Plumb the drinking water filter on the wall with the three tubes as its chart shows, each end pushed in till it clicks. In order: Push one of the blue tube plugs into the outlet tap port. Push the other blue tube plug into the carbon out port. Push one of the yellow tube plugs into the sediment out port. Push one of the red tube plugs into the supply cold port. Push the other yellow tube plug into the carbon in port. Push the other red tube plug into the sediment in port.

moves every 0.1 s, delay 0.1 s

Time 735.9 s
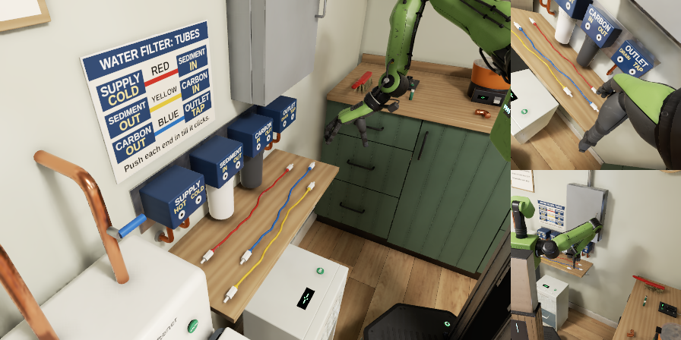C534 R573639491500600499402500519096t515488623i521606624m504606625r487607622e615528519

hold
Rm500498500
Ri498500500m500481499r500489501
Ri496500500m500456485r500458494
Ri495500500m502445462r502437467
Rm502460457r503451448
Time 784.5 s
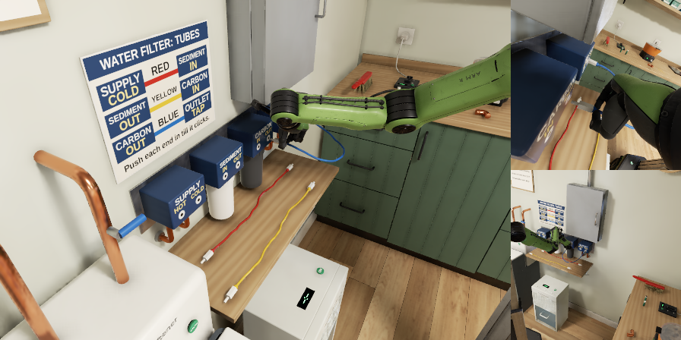C534 R521631473483597516560497580000t517536606i519554608m507545563r490543555e588589441

R495500503499500501500
R494500503499500501500
R494500503499500501500
R495500503499500501500
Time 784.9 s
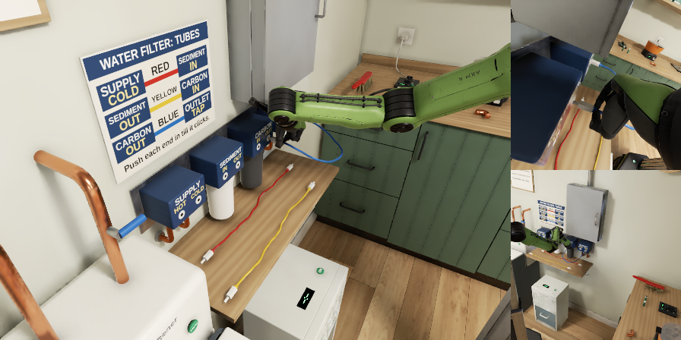C534 R519632474482597515560499580000t517536606i520554608m507545563r490543555e586588441

R494499503499500501500t503513493i502488493
R492499504499500501500t503515491i502486491
R491500505499499501500t503517490i503484490
R491499505499499501500t504519488i504483488
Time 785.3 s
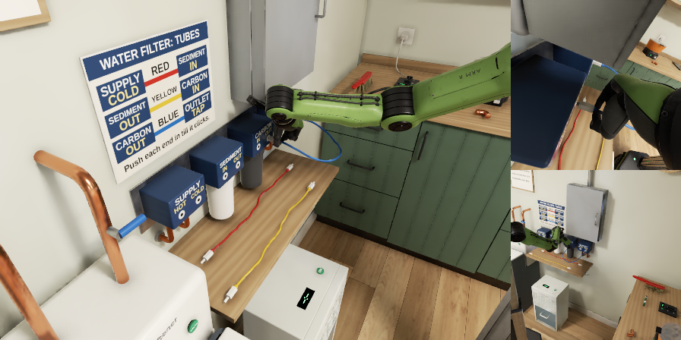C534 R518632475481597513560501580000t516537606i519554608m507545563r490543555e585587440

R490499505499500502500t504521486i504481486
R489500506499500502500t505522485i505480485
R491501506
R492499505499499501500
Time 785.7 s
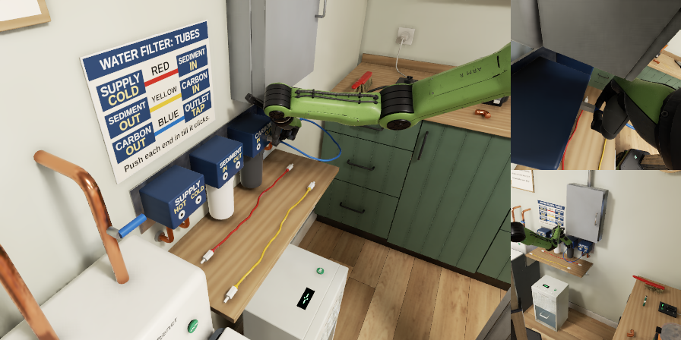C534 R516631476480597512560503580000t514537606i519554608m507545563r490543555e583586440

R495500503500499500500
R499500501501499500500
R502500499502499499500
R504500498
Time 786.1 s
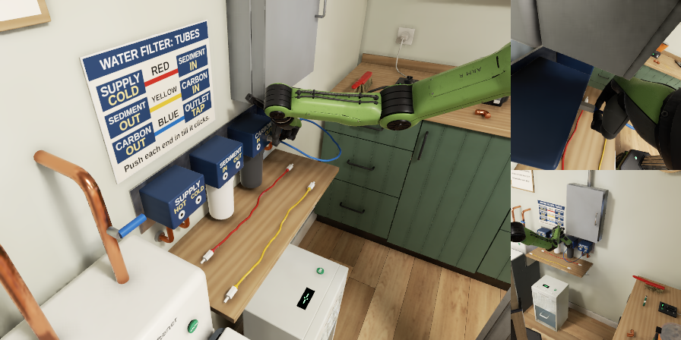C534 R516631475480597513559501580000t515537606i519554608m507545563r490543555e584587440

R503500497
R503500498500500499500
hold
R502500498
R501499499500500500500
hold
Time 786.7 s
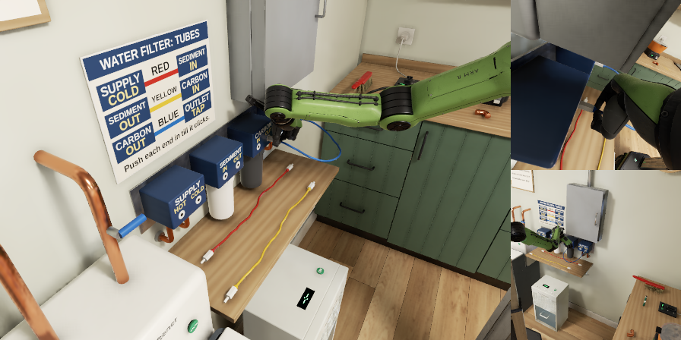C534 R517631475481597513559501581000t515537606i519554608m507545563r490543555e585587440

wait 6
Ri505480485
Rt505518488i504483488m500500501r500500501
R502500498t504507495i501496495m500500504r500499505
Rt503493499i499510499m500499509r500496507
Rt502489501i498514500m500499509r500497507
